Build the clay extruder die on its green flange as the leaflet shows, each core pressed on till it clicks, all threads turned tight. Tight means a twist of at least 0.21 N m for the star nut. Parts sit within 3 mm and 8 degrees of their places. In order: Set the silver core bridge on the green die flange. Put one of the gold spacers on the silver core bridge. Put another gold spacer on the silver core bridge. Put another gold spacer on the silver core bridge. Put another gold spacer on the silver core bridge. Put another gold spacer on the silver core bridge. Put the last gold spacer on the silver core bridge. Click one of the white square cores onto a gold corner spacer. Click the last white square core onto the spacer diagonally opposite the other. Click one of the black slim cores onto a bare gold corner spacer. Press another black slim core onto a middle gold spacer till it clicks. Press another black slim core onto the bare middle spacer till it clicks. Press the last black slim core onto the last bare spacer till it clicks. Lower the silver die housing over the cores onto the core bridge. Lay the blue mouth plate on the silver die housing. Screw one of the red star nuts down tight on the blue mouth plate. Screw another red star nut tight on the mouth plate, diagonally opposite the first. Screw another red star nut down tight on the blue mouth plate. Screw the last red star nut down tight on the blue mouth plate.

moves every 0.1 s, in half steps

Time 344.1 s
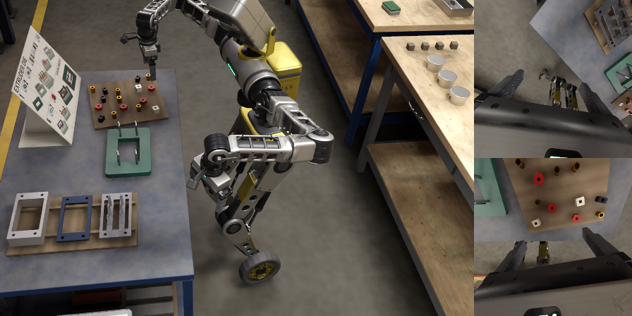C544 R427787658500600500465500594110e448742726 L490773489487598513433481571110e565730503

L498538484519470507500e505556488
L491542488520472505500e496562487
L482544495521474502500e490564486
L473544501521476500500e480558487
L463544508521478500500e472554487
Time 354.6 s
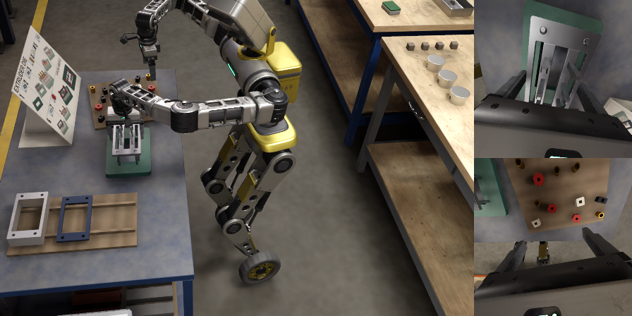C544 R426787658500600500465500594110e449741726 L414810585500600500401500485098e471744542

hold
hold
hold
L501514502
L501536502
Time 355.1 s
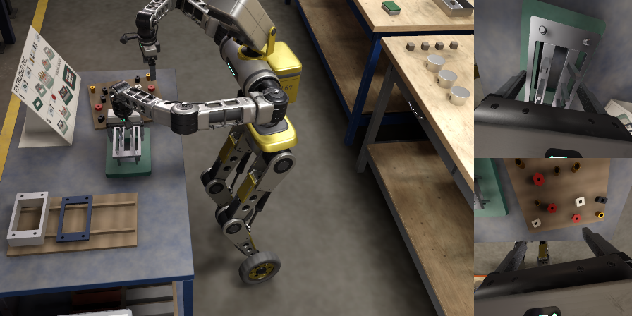C544 R427787658500600500465500594110e449741726 L415813585500600500401500485098e471745542

L502548499e497518505
L499542498
L500528500
L501516502
L501504502
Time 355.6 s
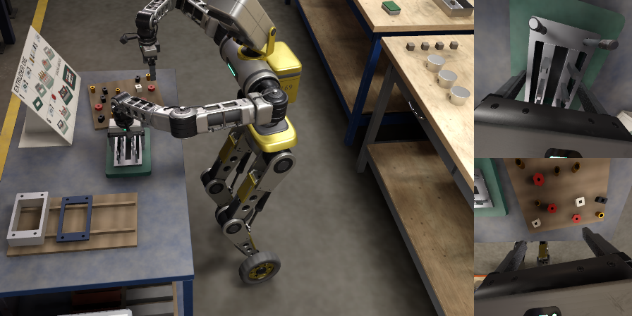C544 R426787658500600500465500594110e449741726 L414823585500600500401500485098e471751543

hold
L502496499
hold
L500494500
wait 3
R482508486500498500460 L500494500500500500512
R460518467500498500460 L500496500
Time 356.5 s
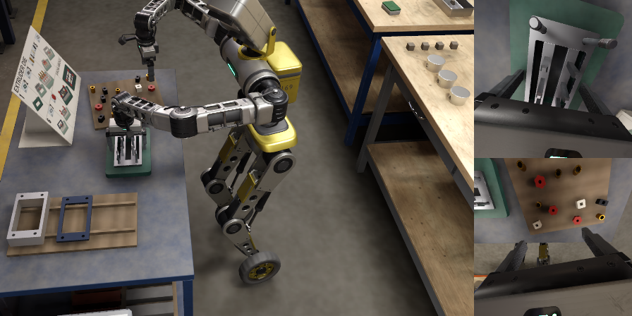C544 R425787657500600500464500593108e448741725 L414823585500600500401500485110e471751543

R436530449500496500460 L502480499
R420538435500494500460 L504458499
R410542429500494500462 L503420497
R410542429501494502500e451506414 L507402494
R415546432e460506416 L522410482
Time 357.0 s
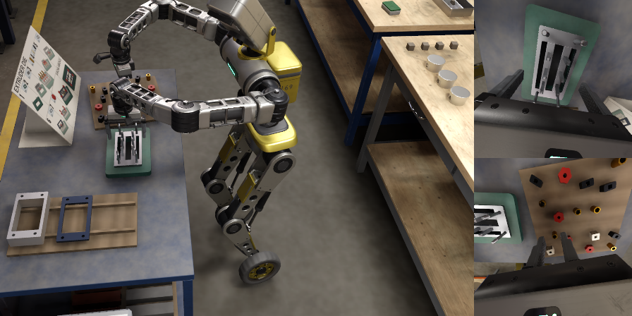C544 R402798639501600501460500592030e434743706 L415805584500600500401500485110e472743541

R423550440499496502500 L542434466
R447560459 L567458442e550464424
R473566478 L588470426
R490556494 L599476417
R498536499 L601478416
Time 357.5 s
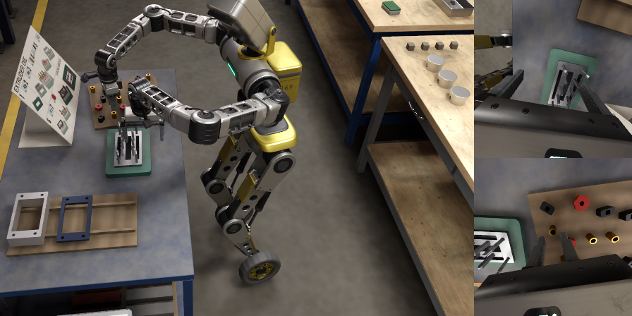C544 R393813632500600500458500591030e429749693 L436795567499600500401499485110e487734520

R500518500 L601478414
R500508500 L599478417e605492430
L598478419e608496441
L591480423e610506449
L578484435e596510463
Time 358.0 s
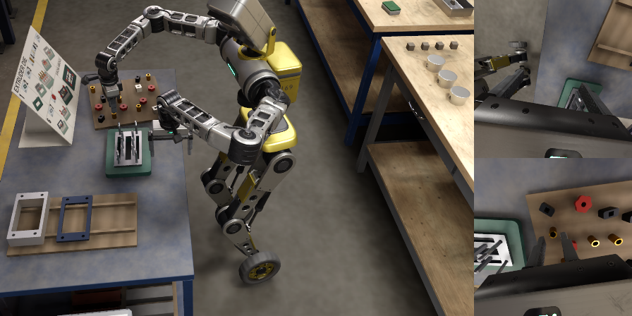C544 R393815632500600500458500591030e429750693 L459789547499600500401499485110e516734502

L562488448
L544492463
L529494476
L515496488
L505498495
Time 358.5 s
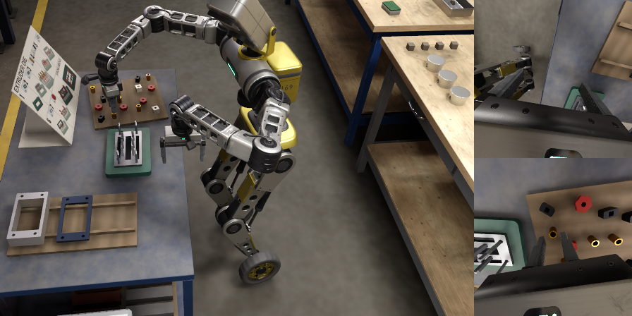C544 R393815632500600500458500591030e429750693 L470787538500600500401500485110e530736498

hold
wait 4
L498502501
hold
hold
hold
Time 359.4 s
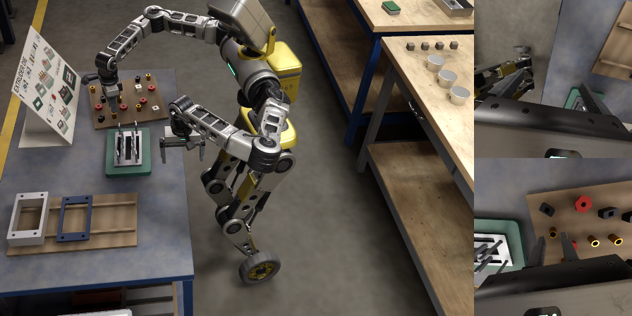C544 R393815632500600500458500591030e429750693 L469787538500600500401500485110e529736498

R500524500500498500500
R500546500
R501548502
R500532500
R502516499
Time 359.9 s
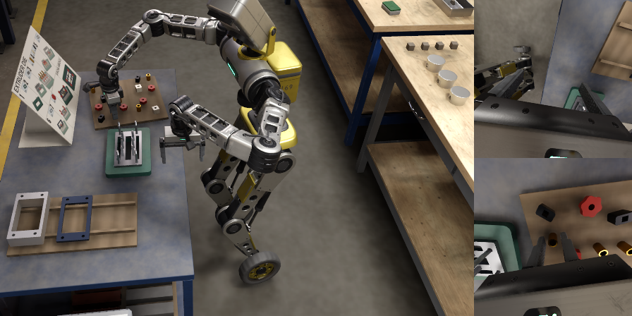C544 R393824632500600500458500591030e429754692 L470787538500600500401500485110e529736498

R500506500
hold
hold
R500500500500500500470
hold
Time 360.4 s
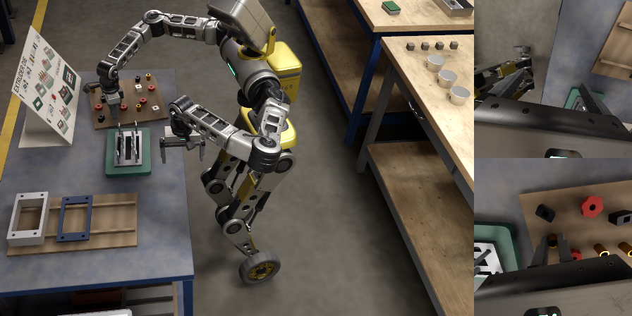C544 R393824632500600500458500591016e429754692 L470787538500600500401500485110e529736498

hold
hold
R500494500
R500472500
R501446498
R507424488
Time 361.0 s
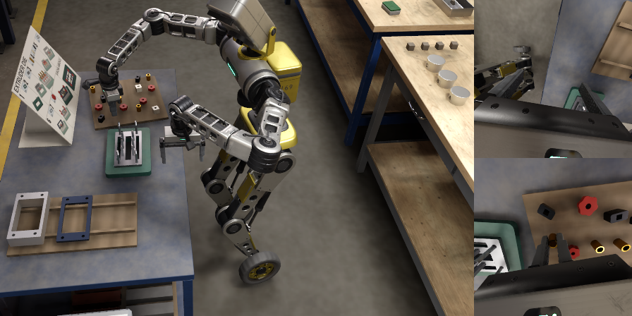C544 R392820632500600500458500591016e429752693 L469787538500600500401500485110e529736498

R515416471
R531428440
R546448411
R554466394
R556478387e495484412
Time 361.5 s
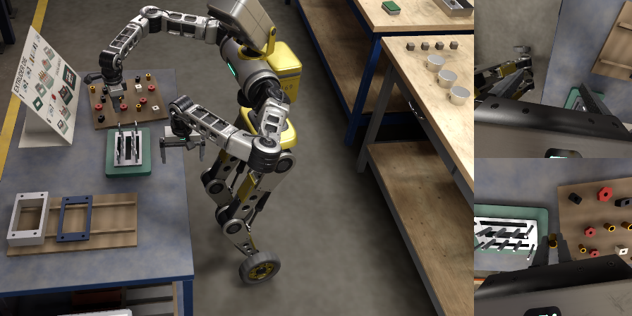C544 R402802614500600500458500591016e427745681 L470787538500600500401500485110e529736498

R558490387e500484402
R558496387e506494403
R557500389
R552502396
R542514418500502500500
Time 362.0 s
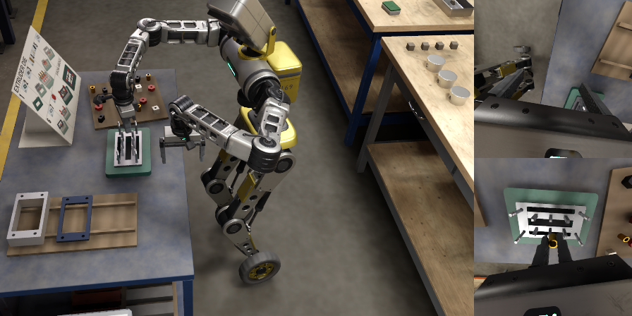C544 R417801584500600501458500591016e429743655 L469787538500600500401500485110e529736498

R530522442
R514524469
R505520488
R501514498
hold
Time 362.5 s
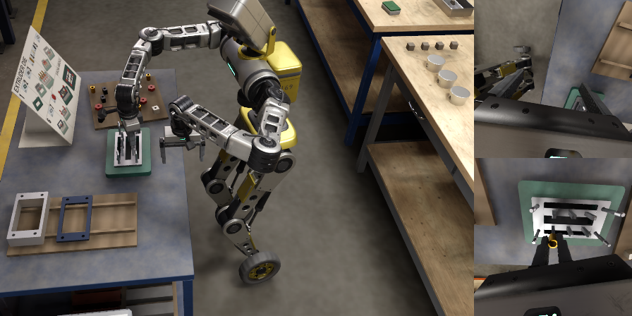C544 R421806576500600500459500591016e432746647 L469787538500600500401500485110e529736498

hold
R499500502
hold
hold
R500510500
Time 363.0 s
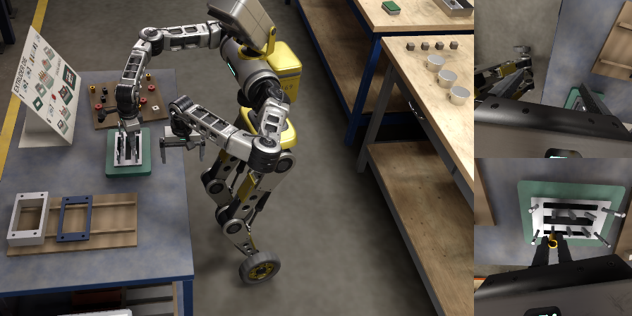C544 R421806576500600500458500591016e432746647 L470787538500600500401500485110e529736498

R498522501
R498536501
R500544500498500501500
R500544500
R500538500
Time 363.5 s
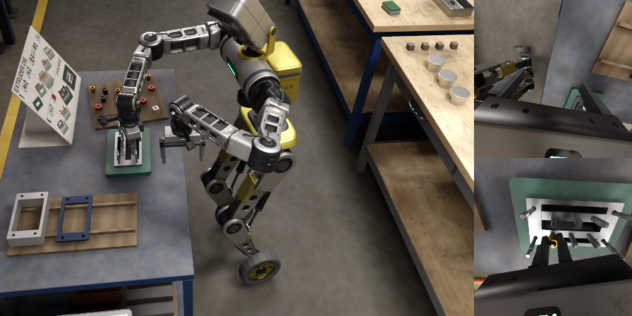C544 R420816576500600500459500591016e432751647 L469787538500600500401500485110e529736498

R500528500
R500518500
R500508500
hold
hold
R500504500500500500512
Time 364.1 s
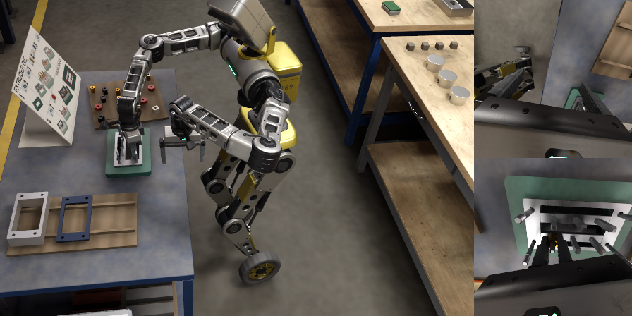C544 R420819576500600500459500591016e432753647 L470787538500600500401500485110e529736498

hold
R500500500
hold
R500484500
R500460500
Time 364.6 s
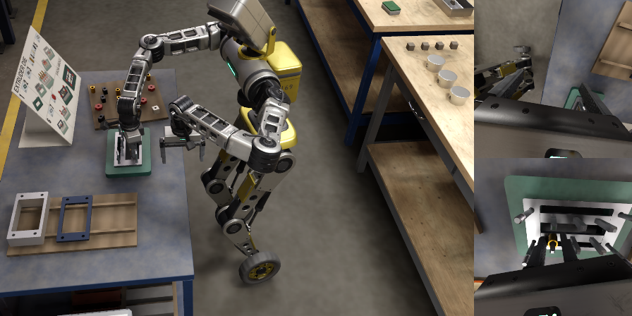C544 R420819576500600500459500591028e432753647 L470787538500600500401500485110e529736498

R499434504
R499416513
R497426536
R494456570
R490484600
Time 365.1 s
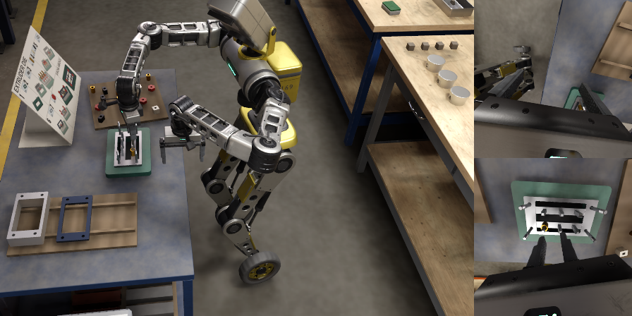C544 R420802582500600500459500591028e429744656 L470787538500600500401500485110e529736498

R489496619499498498500
R489502627e493494624
R488506630502498499500
R488506632502498499500
R488506632
